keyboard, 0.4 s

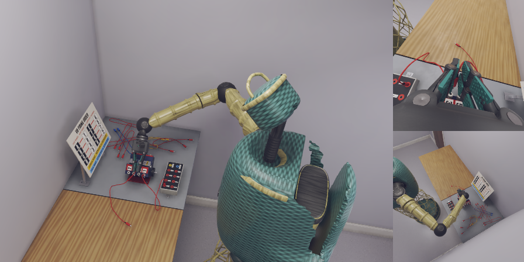R -205 1351 1260, -11 71 -70, -99 0 15, 9. Base. Camera 1534, 5 65 76, 100 -8 0

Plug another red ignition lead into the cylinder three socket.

> a1 f27 w8 x9
